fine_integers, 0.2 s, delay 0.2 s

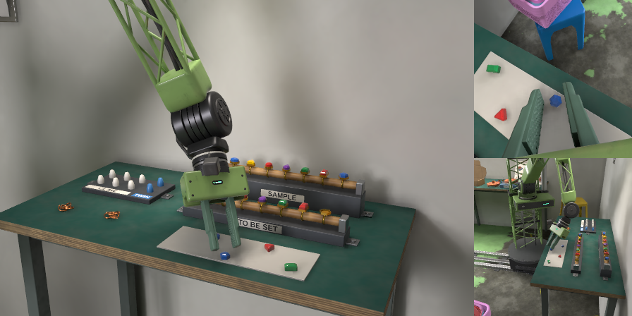R 867 -54 25, 14 -58 -80, -97 -24 0, 28. Camera 816 -831 432, 8 95 -30, 100 -9 0
86693,-5361,2491,20993,-16439,6922,2767

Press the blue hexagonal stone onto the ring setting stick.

86785,-5380,1268,20996,-16435,6918,2767
